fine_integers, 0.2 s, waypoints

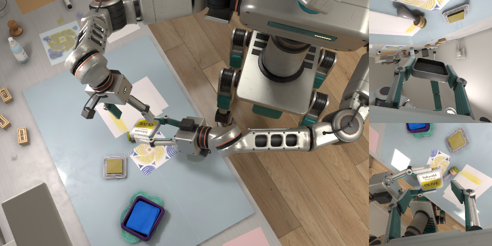R 622 -408 238, 0 35 -94, 0 -94 -35, 98. L 622 -374 160, 0 -94 -34, 93 -12 34, 75. Camera 1065 -130 1372, -38 -11 -92, -28 96 1
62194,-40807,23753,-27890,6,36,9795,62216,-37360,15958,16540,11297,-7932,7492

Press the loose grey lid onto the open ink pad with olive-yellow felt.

62235,-39879,20953,-27891,9,28,9497,62244,-37358,15974,14728,14544,-10168,6551
